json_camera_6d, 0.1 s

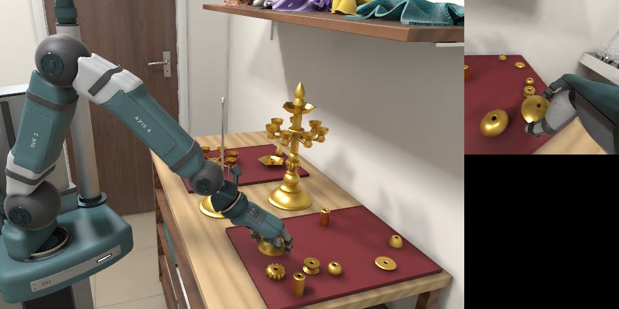R 94 209 889, 23 70 68, 83 23 -51, 40, tips 15 9 125, 16 84 126, 6 43 65. Base. Camera 619, 3 -92 -39
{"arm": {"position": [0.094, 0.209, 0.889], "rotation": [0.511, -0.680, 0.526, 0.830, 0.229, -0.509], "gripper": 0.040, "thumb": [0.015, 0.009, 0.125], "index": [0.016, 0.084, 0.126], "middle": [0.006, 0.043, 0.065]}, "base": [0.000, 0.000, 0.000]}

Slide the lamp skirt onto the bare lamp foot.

{"arm": {"position": [0.084, 0.160, 0.905], "rotation": [0.464, -0.693, 0.553, 0.862, 0.210, -0.461], "gripper": 0.025, "thumb": [0.017, 0.032, 0.122], "index": [0.017, 0.060, 0.123], "middle": [0.006, 0.043, 0.064]}, "base": [0.000, 0.000, 0.000]}
